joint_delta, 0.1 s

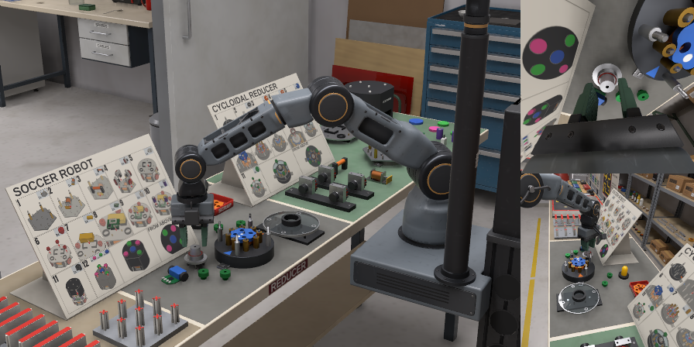R joints -40 48 70 0 62 96, 498 364 69, 0 -1 -100, -83 -56 1, 35. Torso joints 490. Base. Camera -544 1677 899, 51 -78 -37, -84 -54 -2

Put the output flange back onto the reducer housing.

R500509503500489500500 B500500500
